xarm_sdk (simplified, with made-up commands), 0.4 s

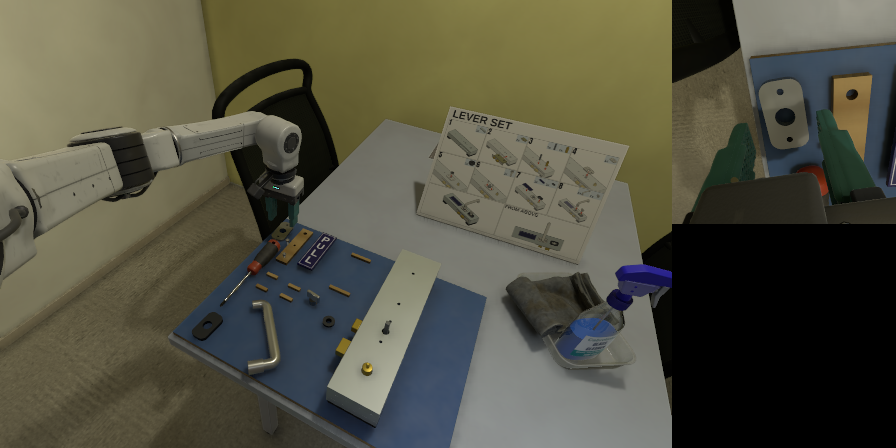R 896 -206 809, 0 0 -100, -43 -90 0, 49. Base. Camera 165 -265 1415, 76 -8 -65, -5 -100 6
arm.set_servo_cartesian([896.0, -206.3, 808.7, -179.8, -0.1, -25.3])
arm.set_gripper_position(444)
base.move(0.0, 0.0, 0.0)

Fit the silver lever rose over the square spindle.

arm.set_servo_cartesian([894.3, -205.5, 798.9, -179.7, -0.2, -25.4])
